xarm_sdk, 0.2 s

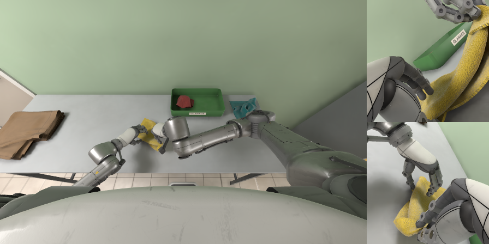R 380 109 913, -4 -5 -100, 61 79 -6, 0, tips 17 39 135, 27 54 136, 7 57 136, -11 51 132. L 445 243 830, 39 -26 -88, -73 51 -47, 41, tips 14 -22 134, 24 -80 135, 6 -80 135, -12 -80 132. Base. Head 0 57. Camera 123 1 1494, 54 0 -84, 0 -100 0
right.set_servo_cartesian([380.1, 108.6, 913.0, -176.4, -0.1, 142.7])
right.set_gripper_position(1)
right.move_thumb(16.6, 39.0, 134.9)
right.move_index(27.3, 53.8, 135.6)
right.move_middle(6.7, 56.7, 135.9)
right.move_ring(-11.1, 51.5, 131.7)
left.set_servo_cartesian([444.5, 242.7, 830.1, -152.1, 0.2, -124.7])
left.set_gripper_position(340)
left.move_thumb(13.9, -22.2, 133.9)
left.move_index(24.5, -79.9, 135.2)
left.move_middle(6.5, -79.8, 135.2)
left.move_ring(-11.6, -80.4, 131.7)
base.move(0.0, 0.0, 0.0)
head.move(0.0, 57.2)

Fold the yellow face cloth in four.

right.set_servo_cartesian([397.2, 94.2, 912.7, -177.1, -0.1, 139.0])
right.set_gripper_position(0)
right.move_thumb(19.6, 63.0, 125.9)
right.move_index(21.4, 40.8, 129.9)
right.move_middle(6.0, 48.8, 132.0)
left.set_servo_cartesian([444.6, 243.2, 827.8, -152.0, 0.2, -124.8])
left.set_gripper_position(392)
left.move_thumb(13.0, -15.7, 135.1)
left.move_index(24.5, -80.3, 135.2)
left.move_middle(6.5, -79.6, 135.2)
head.move(0.1, 57.2)
